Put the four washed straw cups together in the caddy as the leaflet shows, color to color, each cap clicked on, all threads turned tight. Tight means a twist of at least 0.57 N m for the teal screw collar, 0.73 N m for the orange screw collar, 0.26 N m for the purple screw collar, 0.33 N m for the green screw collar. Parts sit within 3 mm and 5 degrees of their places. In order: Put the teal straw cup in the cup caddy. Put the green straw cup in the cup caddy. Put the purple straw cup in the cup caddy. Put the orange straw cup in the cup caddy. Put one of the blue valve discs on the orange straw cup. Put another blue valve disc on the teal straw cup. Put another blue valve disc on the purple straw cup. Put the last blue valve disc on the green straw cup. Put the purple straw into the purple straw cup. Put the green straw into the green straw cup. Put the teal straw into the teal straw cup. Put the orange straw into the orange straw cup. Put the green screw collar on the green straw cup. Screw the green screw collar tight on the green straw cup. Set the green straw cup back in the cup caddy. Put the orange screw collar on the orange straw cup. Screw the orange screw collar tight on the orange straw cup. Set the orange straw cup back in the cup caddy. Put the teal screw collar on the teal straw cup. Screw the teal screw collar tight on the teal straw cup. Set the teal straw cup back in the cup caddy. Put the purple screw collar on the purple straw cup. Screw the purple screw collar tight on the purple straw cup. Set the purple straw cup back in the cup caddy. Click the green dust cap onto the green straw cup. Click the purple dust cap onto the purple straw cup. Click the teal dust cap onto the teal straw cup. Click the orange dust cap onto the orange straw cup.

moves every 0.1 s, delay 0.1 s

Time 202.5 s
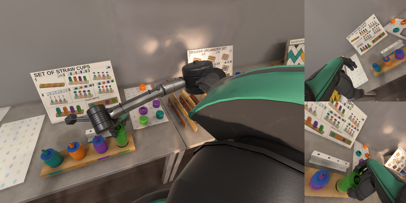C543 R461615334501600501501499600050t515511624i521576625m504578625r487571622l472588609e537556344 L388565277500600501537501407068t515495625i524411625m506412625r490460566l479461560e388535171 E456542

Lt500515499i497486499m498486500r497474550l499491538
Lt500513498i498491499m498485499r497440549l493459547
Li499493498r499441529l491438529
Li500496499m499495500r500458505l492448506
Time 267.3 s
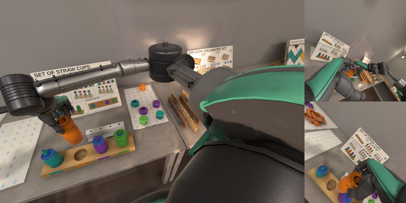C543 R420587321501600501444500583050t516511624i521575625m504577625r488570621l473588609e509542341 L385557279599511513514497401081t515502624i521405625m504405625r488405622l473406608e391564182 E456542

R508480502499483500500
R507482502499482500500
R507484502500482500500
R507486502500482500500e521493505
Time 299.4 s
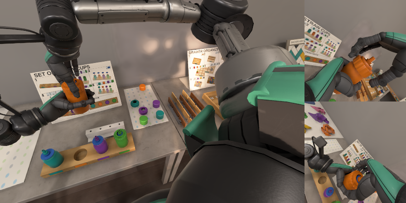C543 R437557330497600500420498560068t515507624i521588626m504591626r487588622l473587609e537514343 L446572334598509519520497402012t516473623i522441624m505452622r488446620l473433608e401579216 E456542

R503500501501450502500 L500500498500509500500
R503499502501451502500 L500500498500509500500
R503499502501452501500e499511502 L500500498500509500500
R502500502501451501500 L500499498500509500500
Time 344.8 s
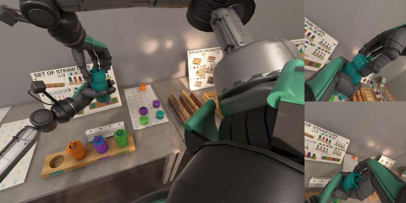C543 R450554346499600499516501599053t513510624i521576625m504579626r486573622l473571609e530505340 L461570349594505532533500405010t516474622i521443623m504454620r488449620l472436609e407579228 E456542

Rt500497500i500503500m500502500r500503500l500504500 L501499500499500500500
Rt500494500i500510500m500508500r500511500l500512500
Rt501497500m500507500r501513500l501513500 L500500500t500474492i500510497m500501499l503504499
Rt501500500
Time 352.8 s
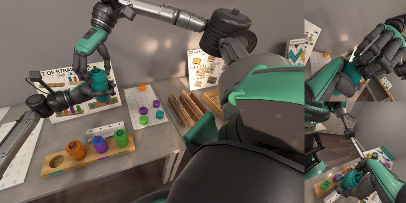C543 R454555345499600495421496438051t515515624i521580625m504583625r487577622l473577609e550524344 L462570346600504495495499400009t515473622i521441624m504455619r487449620l472436609e415577240 E456542

R497499498500552498500t501506500r500499500 L499500501500490501500
R497499498500551498500t501505500i499497500r500498499 L499500501500491500500t501476493l502505499
R497499499500550498500t501504500i499498500m500497500 L499499502500491500500
R497499499501550498500 L499499502500491501500
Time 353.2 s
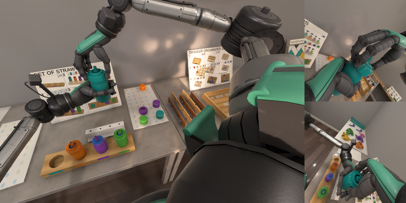C543 R453555344498600495401499510052t515514625i521580626m504582626r487577622l473577609e560522341 L462570347600504509509499400010t516473622i521441624m504456619r487449620l472437608e413580235 E456542

R497500500501550498500t501505499r501500500e492483499 L498500501500491501500e492499490
R497500500500551497500t502507499i500497499m500496499 L498500502500491500500
R497499501500552497500 L499499502500491500500
R497500501500552497500r500499500e460474500 L498500501500491501500i500512496
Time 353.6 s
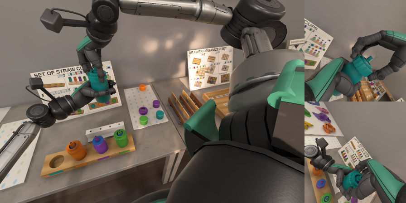C543 R451555344498600496435502576051t515515624i521580625m504583626r488578622l473577609e553514342 L461570348597505522522499402010t516473622i521441624m504456619r487449620l472437608e410580231 E456542

R497500502501550497500t500503500i500498500m500497500r500499500 L498500501500492500500
R498500502501543497500t499500500i500500501m500499500r500499500 L499500501500493500500
R499500501500531498500t499499500i500501500m500501500r500501500l500501500e469486495 L500500501500494500500t500475493i500509498m500500501
R500499501500516499500t500499500i500502500m500502500r500502500l500502500
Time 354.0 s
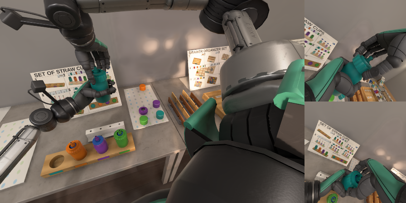C543 R451555345498600497488503599053t515514624i521580626m504583626r488577622l473577609e540507341 L461570349595506531532500405009t516473622i521442623m504456619r487449620l472437608e408579229 E456542

R501499500501500499500t500498500i500503500m500502500r500503500l500503500 L501499500499500500500
R502499499500482500500t500497500i500503500m500503500r500503500l500503500 L502499500499504500500
R502500498500467502500t500493500i500506500m500505500r500509500l500509500 L501500499500506500500i499511497m501501499
R503500498500457502500m500503500l501507500 L501500499500507500500
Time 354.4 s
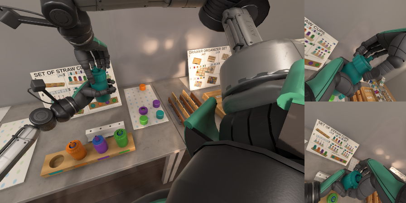C543 R451555345499600497470503595060t515510624i521584625m504587626r488582622l472582609e543508341 L461570349596505528529499404010t516473622i522441624m504455620r487449620l472437608e408580229 E456542

R503500498500451502500m500501500e542521501 L501499499500509500500
R503500498500448503500 L501499498500509500500
R503499499500448503500 L501499497500509499500m500499501
R503499500500449503500 L500500498500509499500
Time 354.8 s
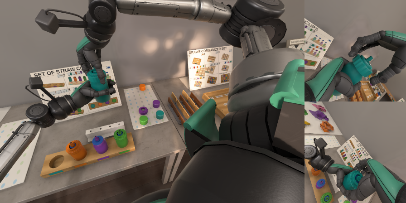C543 R452555344499600496413501549067t515506624i521588625m504588626r488588622l473586609e558518341 L461570348599505516516499401010t516473622i522441624m505455619r487449620l472437608e411580233 E456542

R503499501500450503500 L500499498500509500500
R503500501500451503500e499508502 L500499498500509500500m500501500r500501500
R503500501499451503500 L500500498500508500500
R502500502499450503500 L500500498500508500500
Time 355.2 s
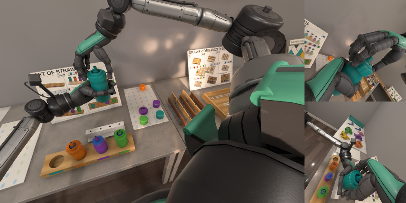C543 R453555344499600496401498486067t515506624i521588625m504588626r488588622l473586609e560522341 L462570346600504504504499400010t516473622i522441624m505455620r487449621l472437608e413579236 E456542

R501500502500448503500 L500499498500509500500
R501500502500448502500e459500508 L500499499500509500500
R501500502500450502500t500504500i500496500m500497500r500497500l499497500 L500499498500509500500
R500500502500456502500t500505500i500495500m500495500r500495500l499496500 L500499498500508500500
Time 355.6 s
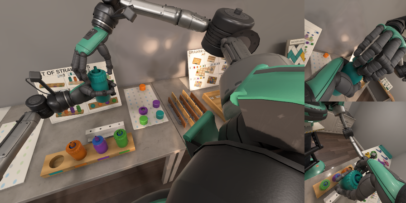C543 R454555345498600495447495416066t515507624i521587625m504587626r488588622l473586609e542524345 L462570345599504489489499401010t516473622i522441624m505455620r487449621l472437608e416575242 E456542

R500501501500466501500t500505500i500495500m500495500l499496500 L500500498500506500500
R500500500500481500500t500504500i500495500m500495500r500495500 L500499499500503500500
Rt500504500m500495500r500496500
Rt500505500m500498499r500494500l500497500 L501500499
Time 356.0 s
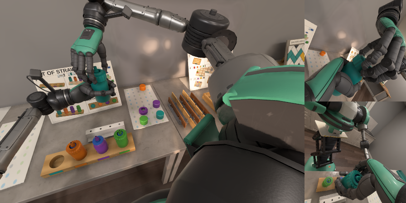C543 R454555346499600494476494403054t515512625i521581625m504582626r488581622l472582609e533524346 L462570345599503484484499401010t516473622i522441624m505455620r487449621l472437608e417574245 E456542

Rt501514499i499494500m500497499
Rt501519497i499490499m500495499l500498500 Lt500476493i499510497m500501498l503504499
Rt501517497m500494499
R500500500500503500500i500489499m500491499r500497500l500497500 Li499511496m500501499r501501500
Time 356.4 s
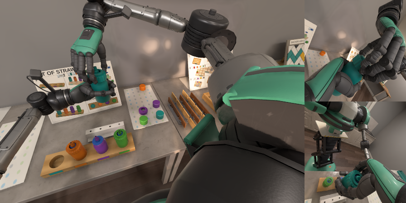C543 R454555346499600494476494403051t515516624i521580625m504583625r488577622l472579609e532524346 L462570344599504484484499401010t516473622i521441624m505456619r487449621l473437608e417574245 E456542

R500499499500515499500t501512498i500491499m500493499r500496500e515498500 L500500501500497500500i499511497m500500501l502503500
R501499498500529498500t501509499i500493499m500494499r500498500 L501500501500495500500
R501499497500542498500t501507499i499495499m500496499e540498498 L501499501500493501500
R500499497500549498500t501505500i499496500 L500499501500491501500
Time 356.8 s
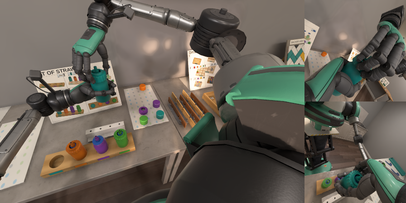C543 R454556345500600494448495415051t515515624i521579625m504582625r488576622l472576609e539524346 L462570345599504488488499401010t516473622i521441624m505455620r488448621l473436608e416575243 E456542

R499499497500552498500t501505500i500497500m500497500 L500499501500490500500
R499499498500552498500t501504500e539496490 L499500501500490500500
R498499498501551498500 L498499501500491500500
R497499498501551498500i499497500 L498499501500491501500
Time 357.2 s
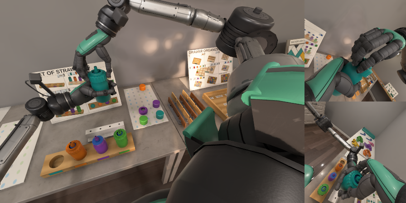C543 R453555344499600495401498484052t515514625i522579625m504582626r488576622l472576609e559522342 L462570347600504503503498400010t516473622i521441624m505455620r488448621l473436608e413579237 E456542

R497499499500550498500 L498499502500491501500e492501489
R497500499500550498500 L499500502500491500500
R497500500500551498500 L499499502500491500500
R496500500500552497500e473475501 L498500501500491500500
